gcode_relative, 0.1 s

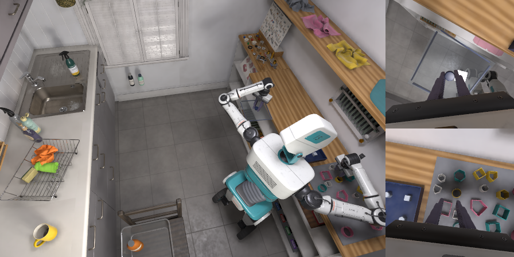R 461 -233 120, 33 -10 -94, -33 -95 -2, 40. L 321 440 168, -1 0 -100, 25 -97 0, 29. Base. Camera -685 -136 1408, 33 45 -83, 84 -54 4

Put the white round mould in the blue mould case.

T1 G91 G1 X-8.2 Y-22.1 Z15.2 A0.4 B-1.4 C0.2 S39.6
T2 G91 G1 X0.0 Y0.0 Z0.0 A0.0 B0.0 C0.0 S18.9
